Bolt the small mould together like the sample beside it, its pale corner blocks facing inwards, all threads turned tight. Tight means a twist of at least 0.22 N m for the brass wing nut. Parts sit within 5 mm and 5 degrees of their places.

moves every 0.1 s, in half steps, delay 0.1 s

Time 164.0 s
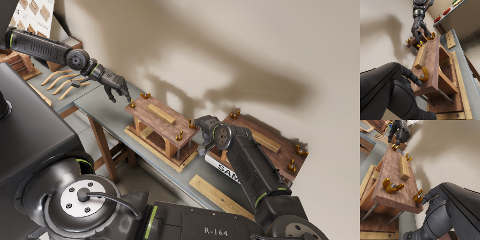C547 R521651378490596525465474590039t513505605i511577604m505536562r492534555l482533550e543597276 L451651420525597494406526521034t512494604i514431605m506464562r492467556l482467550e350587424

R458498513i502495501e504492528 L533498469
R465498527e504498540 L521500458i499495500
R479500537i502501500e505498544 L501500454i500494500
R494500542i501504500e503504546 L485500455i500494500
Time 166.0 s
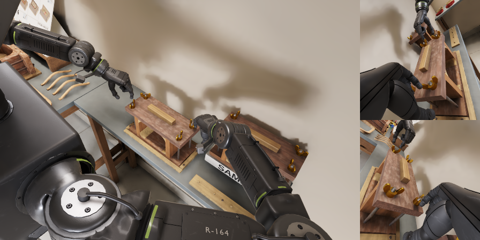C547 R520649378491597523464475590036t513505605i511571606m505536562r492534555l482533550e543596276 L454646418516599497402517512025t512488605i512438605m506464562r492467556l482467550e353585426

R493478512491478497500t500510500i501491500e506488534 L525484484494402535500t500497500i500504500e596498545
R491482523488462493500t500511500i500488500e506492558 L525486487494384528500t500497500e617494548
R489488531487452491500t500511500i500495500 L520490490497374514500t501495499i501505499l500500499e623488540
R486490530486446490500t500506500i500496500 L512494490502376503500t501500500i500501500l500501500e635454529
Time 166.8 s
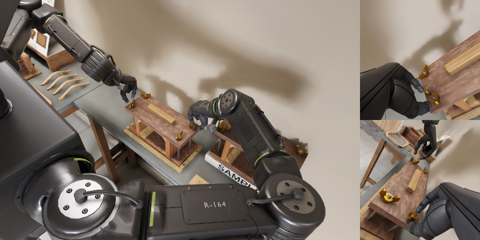C547 R517644384492599508432489572011t513522604i513553604m505536562r492534555l482533550e544594294 L459643414499600495447495415010t513477604i513445605m506464562r492467556l482468550e391571435

R489494519493462490500t500501500i500502500m501500500r500501500l500499500 L501496497508374502500t500504501i499496501r500500501e661392413
R489494516495470492500i499506501 L501498494507384503500e630424414
R490496514496478493500t499494502i498508502l500500501 L501498494504408502500e598444423
R494498509498484494500r500500501 L500498496501436502500e565462439
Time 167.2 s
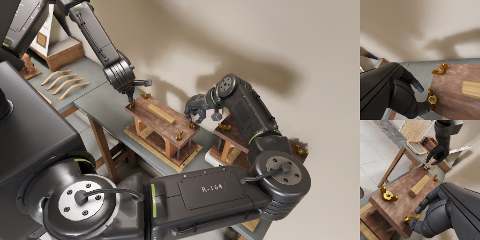C547 R516643389497600501414497551007t513525604i514553605m506536562r492534555l482532550e542593305 L460643413501600499524499403011t513477604i513444605m506464563r492466556l482467550e419550422

L501498497501466502500
hold
R497498499
hold
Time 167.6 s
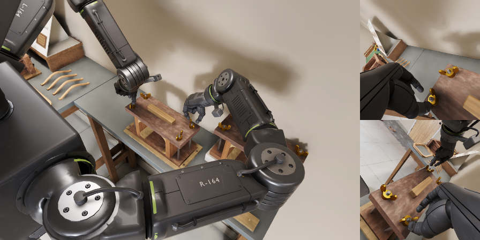C547 R515643390499600501411499545011t513522605i513556605m506536562r492534556l482533550e541593308 L461643413500600500550500414011t513477604i513444605m506464563r492466556l482467550e427545414

hold
R496510498500504500500 L494512499500502500500
R495522496500506500500 L493524500499504498500
R495530496500510500500 L493532500499508498500
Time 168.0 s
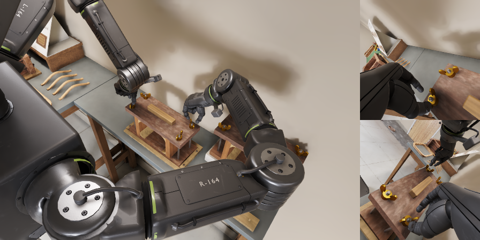C547 R515644390500600500411499546011t513522605i513556605m506536562r492534556l482533550e541593308 L460644413499600500550501413011t513477604i513444605m506464563r492466556l482467550e427545414

R496530498499510498500 L496532500499512498500
R496526500499514498500 L497526499500516500500
R497518499500518500500t500502500i500499500 L499518498500520500500t500498500i500502500
R497510499500530500500t501506499i501495499r500500499 L497510499500528500500t500495499i500503499m500500499
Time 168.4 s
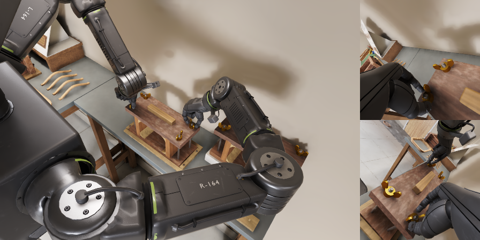C547 R515649390500600500414500552011t513522605i513556605m506536562r492534556l482533550e541595307 L460649413500600500543500410011t513477604i513444605m506464563r492466556l482467550e429548415

R499504498500540500500t500502500i500498500r500499500 L497504499500538500500t500498500i500501500
R496500498500546500500 L497500499500546500500t500496499i501504499e490488499
R496498498500548500500 L497498499500548500500t500492498i501508498m500500497r500500497l500500498
R496498498500548500500e507478481 L497498499500548500500t499495499i500505499e471502518
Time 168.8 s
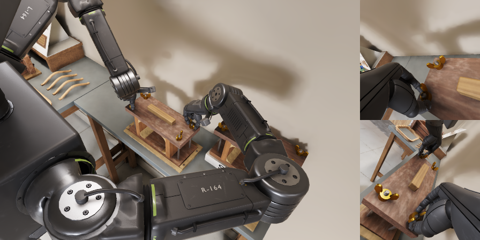C547 R515650390500600500429500570008t512524605i513554605m506536562r492533556l482533550e542595304 L460650413500600500522500403007t514475604i513446605m506464562r492466555l482467550e428548416

R496498500500548500500r500501500 L497498499499548498500t499495499i501505499m500500497
R496498500500548500500 L497500499499550498500t499494499m500500497r500500498l501500498e458514532
R496498500500550500500t503500500 L496500500499550498500t499497499i501503499r500500498e454518532
R496498498500550500500t503501500 L497500499500550500500l500500498e448522538
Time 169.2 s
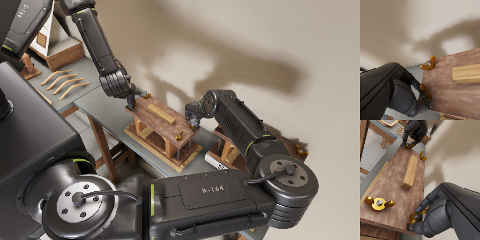C547 R515650390500600500451500587009t510524605i513554605m506536562r492534556l482533550e543591300 L460650413500600499493499400007t514474604i513447605m506463558r492466552l482467547e423548419

R496500498500550500500t504501500 L497500499500548500500r500499499l500499499e439530542
R496500498500550500500t504502500 L497498499502548499500e431538544
R496498500500550500500 L497498499501548497500e424544544
R496498500500550500500t505502499 L497500499501550497500t498496499i500505499e419548540
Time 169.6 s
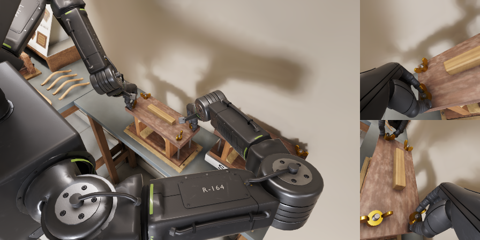C547 R515650390500600500479500598009t510524605i513555606m506536562r492534556l482533550e544588299 L460650413499600500465499406007t514474604i513446605m506463557r492466551l482466546e413552425

R496498500500550500500t506502499 L497500499499550498500i500504499e416550535
R497500499500550500500t507502499 L497500499500550500500e412552530
R497498499500550500500 L497498499500548500500t499496499e414552525
R497498499500550500500t508503500 L497500499500548500500t499495499i501505499r499500499l500500499e419550519
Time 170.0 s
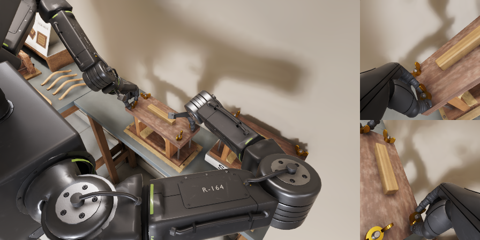C547 R515650390500600500508500600009t509523604i513554606m506536562r492534556l482533550e544589300 L460650413500600499439499421007t515474604i513446605m506463557r492465551l482466546e399560432

R497498499499550498500t509503500i499499499 L498498501499550498500t498494499i501506499m500499499r499499499e419548512
R497498499499550498500t510503500 L498500501499550498500i501507498m500499498r500499498l500500499e428544506
R496500498499550498500t511504500 L499500498501548497500t496493498i501508498l500500499e433544503
R497498499500540500500t507504499i500497499 L499500498502538499500t496494498i501507498m500500498l500500499e449534502
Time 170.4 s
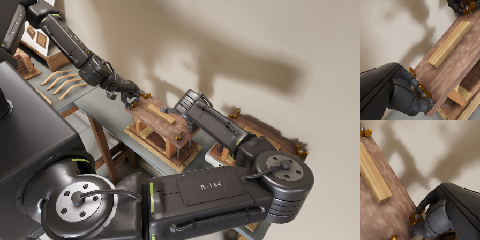C547 R514650390500600500536500593009t508523604i513554605m506536562r492534556l482533550e543591302 L460650414500600499419499441007t518474604i513446605m506463555r492465549l482466545e385568434

R497498499500530500500t506508498i501492498m500500498r500500498l500500499 L499500498502528499500t496496499i501505499m500500499
R499498498500522500500t507511498i501489497m500500497l501500498 L499500498500522500500t495497499i501504499m500500501e476516499
R498498497499520498500t508513497i501487496r500500497 L501500497500520500500r500500501l501500501
R498498497499520498500m500500497l501500498 L501500497500518500500m499501502e481514500
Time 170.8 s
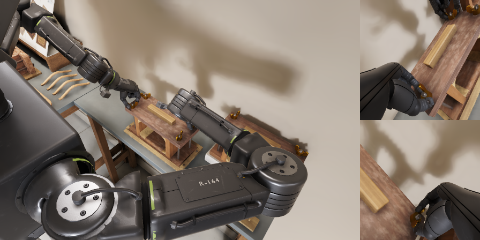C547 R514650390500600500551500586007t505525603i514554605m506536560r492534554l482533549e542592305 L460650414500600500410500456007t519474604i513446605m506463555r492465549l482466544e378573434

R499498498499518498500t509511498r500500498l500500498e494496520 L501500497500518500500
R499498498498518501500t510510498i500488496m500500497r500500498l500500498e496486519 L500500496500518500500t494495499i501505499e487512499
R499498498498518501500t510509499r500500498l500500498 L500500496500518500500i501506499
R501498497500520500500i500489497m500500497r500500498e495482522 L500500496500518500500m500499499e486512500
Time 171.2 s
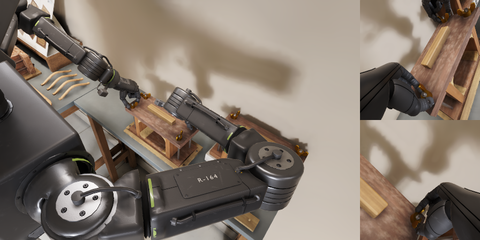C547 R514650390500600500559500581006t502526602i514554605m506536556r492534551l482533546e542592308 L460650414500600500406500465006t520474604i513446605m505464556r492465550l482466545e375575434

R501498497499520498500r500500498l500501498 L501500497500518500500
R500498496499520498500t511508499i500490497r500500498e494480523 L500500496500518500500t493497499i501505499e486510500
R500500496497518499500t512507500i500491498m500501499r500501498 L500500496500518500500t493498499i501504499m500500501
R500500496500518500500t512506500i500493498l500501499e492480522 L500500496500518500500t492499500i501503500m500501502r500501501l500501501e492512498
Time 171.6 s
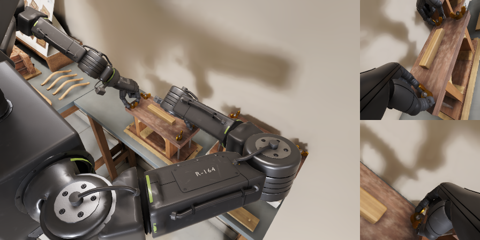C547 R514650391500600500567500575007t501526602i514554605m506537554r492534549l482534544e541589311 L460650414500600500404500474007t521474604i513446605m505463555r492465550l482466545e373576433

R500498496500500500500t512505500e500502500 L500498496500500500500m500501503r500501502l500501502e503500501
Ri499494498r499501500e503504493
Rm500500501l500500501 Lr500500502
Lm500499501l500500501
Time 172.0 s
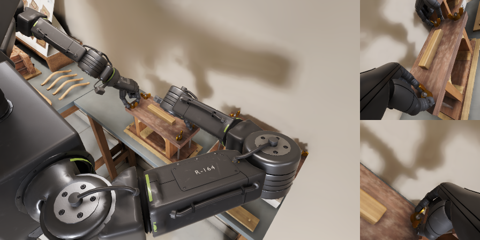C547 R514650390500600500567500574007t502526602i515554606m506537553r492535548l482535543e541588311 L460650414500600500403500474007t520474604i512445606m505464558r492466552l482467547e372577433

R499498498
Lt493499499m500500501
L501500497500512500500i501502499m500500501e496504500
Rt511506500i499492498 L502502496500528500500t493500500r500500501e493508500
Rl500500499 L504502495500542500500m500500501l500500501e490516499
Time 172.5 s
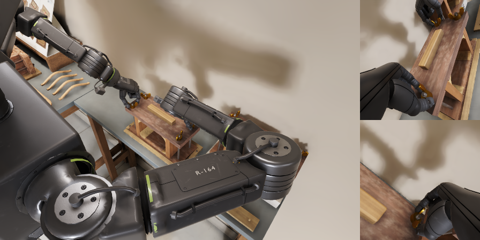C547 R514650390500600500567500575008t502525602i515554605m506537554r491535548l482535544e541588311 L460650414500600500403500474007t520474604i512445606m505464559r492465553l482467548e372577433

Rm500500499 L503500493502550499500t492498500i500503500m500500501e492516498
Rt511506500i499493498 L503500493502552499500t492496499i501505499r500500499l501500500e494514499
Rt511505500i499494498l501500500 L502500492500552500500t492495499m500500499l501500499e498508501
Rt511504501i499495499m500500501l501500501 L502500492500546500500t491496499i501505499
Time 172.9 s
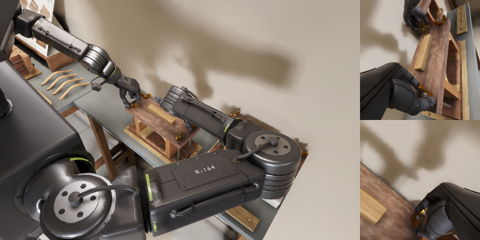C547 R514650391500600500567500575008t501525603i514554605m506537554r491535548l481535543e541588311 L460650414500600500400500500007t522474604i512445605m505464560r492465553l482467548e370580433

R500498496500500500500m500500502r500500501l501499501 L500498496500496500500t490497500l500500499
Rl500499501
Li501504499
Lt492498499i501503499
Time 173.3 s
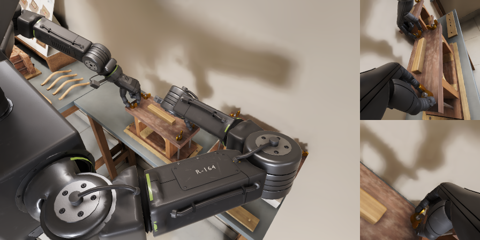C547 R514650391500600500566500575008t501525603i514554606m506537555r491535549l482534544e541588311 L461650414500600500400500506007t521475605i513446605m505464559r492466552l482467547e369581433

hold
R501500497500502500500t510504500i500495498m500500501r500500501l501500501 Lt494498499
R501500494500484500500t510503500i500496498m500499502 L500500496500484500500t494499500i501502500m500500501r500500501l500500501e510500501
R503502493500460500500t509501501i499499499m500499504r500498503l501499503 L500502493501460502500t493501500i501500500m500500502r500500502
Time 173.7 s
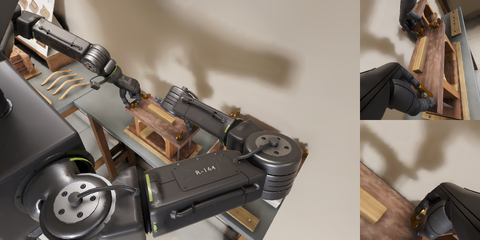C547 R514650391500600500566500575008t502525603i514554606m506537556r491535549l482534545e541588311 L461650414500600500400500504008t521475604i513446605m505464559r492466552l482467547e369581433

R503500493502436499500t508496501i498504500m499500505r500499503l500500503 L500500493501436502500t493505500i500496500l500500501
R501496494502420499500t508495501i498505500m499500505r500500502l500500503 L500496493500420500500t493506500i500495500m500500502r499500502l500500501
R501488494502414499500t508494501m500500502r500500502l500500502e509470459 L500488496501414497500t495506500m500500502l500500501
R500478496500416500500t507495501i499504500m500500501e505460471 L501476497501414497500t498503500l500500501
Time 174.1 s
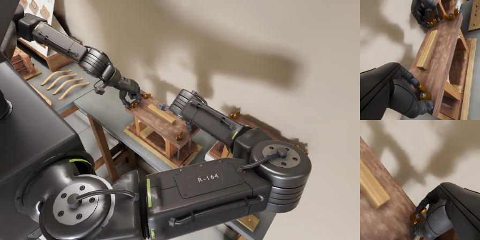C547 R514650390500600500539500592012t509522604i513557605m505537561r491534553l482533548e543587304 L460650414499600500404499474013t514478604i513442605m505464561r492466554l482467548e371583433

R501468497500428500500t503498500i500501500r500500502l500500501 L501470497502428499500t500501500l500500501e553496511
R499464498501444502500t499503500i500499500r500500502l500500501 L500466500502442499500t500497500i500501500e555476507
R490462488503452501500i500498500r500500501 L508466509503456501500i500502500e548464507
R477466472503452501500t499512498i501490498m500500499r500500499l501500499 L521466525503466501500t501490498i501509498m500500498r500500499l501500499e547454503
